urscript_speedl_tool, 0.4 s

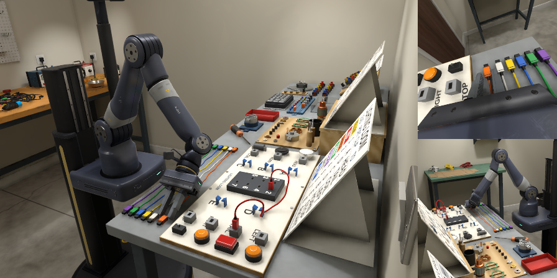R -145 495 705, -41 57 -71, -87 0 50, 21. Base. Camera 511, -2 37 93, 100 6 0

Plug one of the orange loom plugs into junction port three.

speedl(in_tool([0.014, 0.001, 0.022, 0.00, 0.00, -0.01]), a=5)
rq_move(206)
set_base([0.000, 0.000, 0.000])
